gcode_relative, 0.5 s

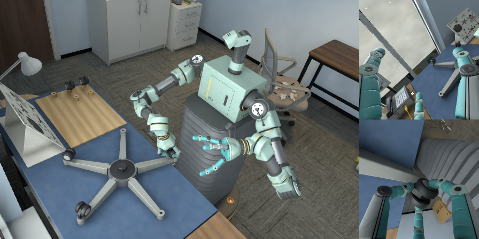R 382 -1 72, -34 9 -94, -91 23 35, 39, tips 0 -20 145, 27 15 145, -28 15 145. L 477 250 367, 88 -47 -8, -47 -88 -4, 142, tips 0 82 147, 71 -41 147, -71 -41 147. Base. Camera 1095 681 1172, -55 -51 -66, -75 65 12

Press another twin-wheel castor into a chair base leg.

T1 G91 G1 X0.5 Y-0.8 Z-12.7 A0.0 B0.0 C0.0 S22.9
T1 M100 (thumb) 0.0 2.3 -1.6
T1 M100 (index) 1.9 -1.7 2.8
T1 M100 (middle) -1.7 -1.7 1.5
T2 G91 G1 X-0.4 Y0.0 Z0.2
